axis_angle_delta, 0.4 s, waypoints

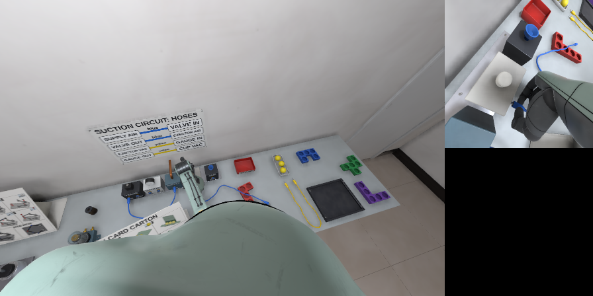R 371 335 51, -29 42 -86, 37 -78 -51, 0, tips 21 42 128, 25 68 131, 8 54 76, -14 52 67. Base. Head 20 55. Camera 98 25 993, 54 20 -82, 35 -94 0

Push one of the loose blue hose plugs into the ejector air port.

position: 1.0 0.7 0.0; rotation: 0.57 -0.82 -0.02 0.1; thumb: 0.4 1.9 -0.9; index: 0.5 -2.2 -1.7; middle: 0.0 0.0 0.0; ring: 0.0 0.0 0.0
base: 0.0 0.0 0.0
